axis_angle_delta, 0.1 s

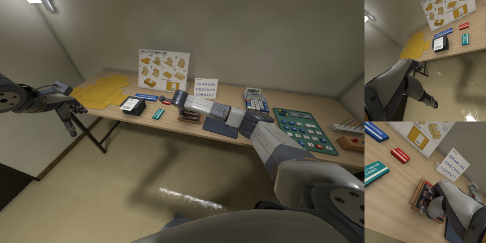R 667 -171 43, 0 0 -100, 87 -50 0, 7, tips 15 31 125, 16 62 126, 7 45 63, -10 43 56, -22 42 51. L 518 260 257, 0 0 -100, -100 0 0, 96, tips 15 12 123, 21 -106 124, 4 -106 125, -13 -107 122, -28 -104 102. Base. Camera 127 -21 573, 66 -18 -73, -26 -96 0

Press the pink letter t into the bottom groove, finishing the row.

right position: 0.0 0.0 0.3; gripper: 1.3; thumb: 0.0 -0.5 0.0; index: -0.1 0.5 0.0; middle: 0.0 0.0 0.2; ring: 0.0 -0.1 0.2; little: 0.1 -0.1 0.1
